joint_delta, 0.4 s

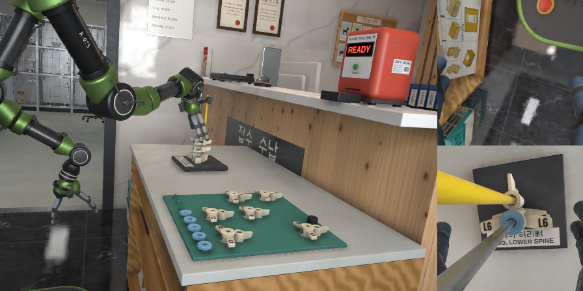R joints -36 29 77 30 -63 116, 610 205 880, 36 14 -92, 1 -99 -14, 126, tips 0 -75 146, 12 74 146, -12 74 146. L joints 4 -33 92 0 -85 0, 165 227 548, 24 2 -97, -97 -7 -24, 126, tips 0 75 145, 12 -74 147, -12 -74 147. Torso joints 583. Base. Camera 172 -1076 1118, 38 90 -21, 93 -36 9

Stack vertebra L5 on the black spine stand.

R497382700467433533478t500514499i500484501m500484500 L499500500500500501500 B500500500
